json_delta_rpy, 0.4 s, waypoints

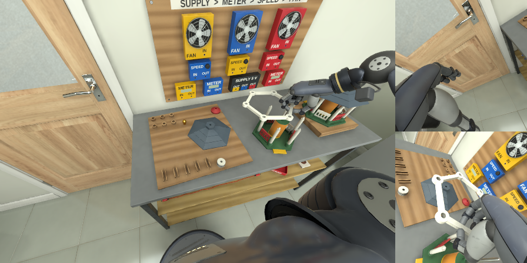R 347 -492 247, 8 5 -100, 83 55 9, 1, tips 17 35 106, 19 56 108, 6 45 62, -10 43 56, -22 42 51. L 420 340 312, 0 0 -100, -100 0 0, 96, tips 15 12 123, 21 -106 124, 4 -106 125, -13 -107 122, -28 -104 102. Base. Camera 121 -32 597, 59 -27 -76, -41 -91 0

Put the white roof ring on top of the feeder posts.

{"right": {"position": {"x": -6.4, "y": -125.2, "z": 40.4}, "rotation": {"roll": 0.6, "pitch": -0.9, "yaw": -1.9}, "grip": 0.00, "thumb": {"thumb_x": 1.4, "thumb_y": 5.3, "thumb_z": -1.6}, "index": {"index_x": 1.0, "index_y": -6.6, "index_z": -3.9}, "middle": {"middle_x": 0.0, "middle_y": -0.8, "middle_z": 0.6}, "ring": {"ring_x": -0.3, "ring_y": -0.4, "ring_z": 0.4}, "little": {"little_x": 0.4, "little_y": 0.0, "little_z": 0.0}}, "left": {"position": {"x": 0.2, "y": -0.1, "z": 0.0}, "rotation": {"roll": 0.0, "pitch": -0.1, "yaw": 0.0}}, "base": {"forward": -0.2, "left": 0.0, "turn_left": 0.0}}
